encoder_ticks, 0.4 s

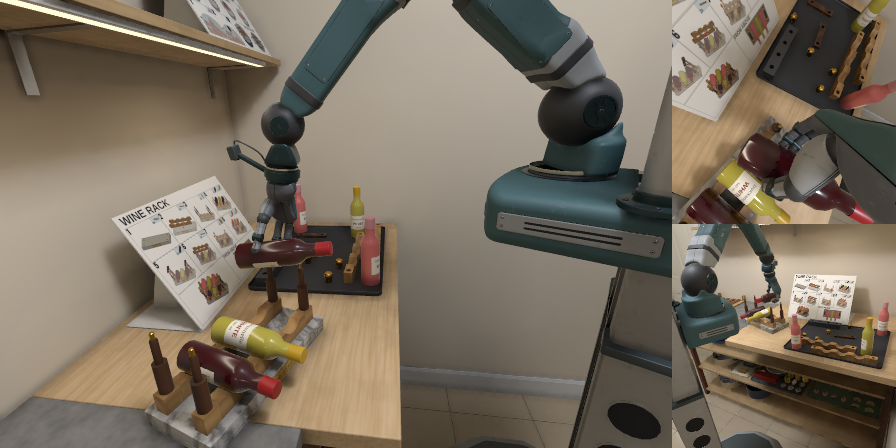R joints -38 38 101 34 113, 481 357 204, -9 64 -77, 26 -73 -63, 44, tips 15 17 124, 21 76 125, 4 77 126. Torso joints 772. Base. Camera -11 713 462, 62 -71 -34, -77 -64 -4
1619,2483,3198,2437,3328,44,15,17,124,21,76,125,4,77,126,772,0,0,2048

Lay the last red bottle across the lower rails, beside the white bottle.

1608,2592,3168,2378,3386,29,18,40,119,21,61,122,4,69,123,772,0,0,2048
